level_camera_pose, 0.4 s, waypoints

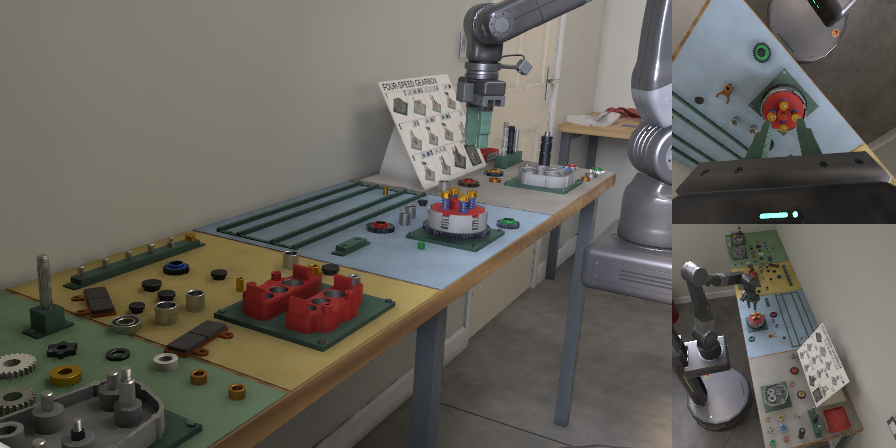R 286 235 1457, 0 100 0, 31 0 -95, 35. Base. Camera 1283, 1 27 96, 100 -3 0
R571559614500600500531500405035 B500500500

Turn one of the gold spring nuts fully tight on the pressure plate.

R571550614500600500531500405049
